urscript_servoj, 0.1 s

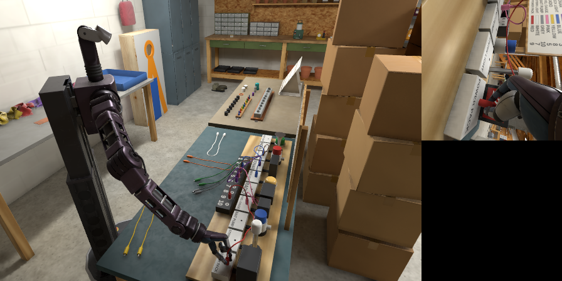R joints 16 78 -68 56 -70 -20 122, 362 -695 65, 17 -75 -64, 98 16 7, 0, tips 12 32 104, 13 51 106, 5 37 53, -8 36 47, -18 35 43. Torso joints 743. Base. Camera 136 -1191 838, 29 82 -50, 94 -35 -2
servoj([0.2855, 1.3609, -1.1880, 0.9732, -1.2150, -0.3484, 2.1365])
rq_move(255)
set_thumb([0.012, 0.032, 0.104])
set_index([0.013, 0.051, 0.106])
set_middle([0.005, 0.037, 0.053])
set_ring([-0.008, 0.036, 0.047])
set_little([-0.018, 0.035, 0.043])
set_torso([0.743])
set_base([0.000, 0.000, 0.0000])

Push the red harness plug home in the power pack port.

servoj([0.2805, 1.3487, -1.1907, 0.9577, -1.2369, -0.3449, 2.1577])
set_thumb([0.016, 0.056, 0.092])
set_index([0.019, 0.024, 0.093])
set_ring([-0.008, 0.035, 0.047])
set_little([-0.018, 0.034, 0.043])
set_base([0.000, 0.000, -0.0001])
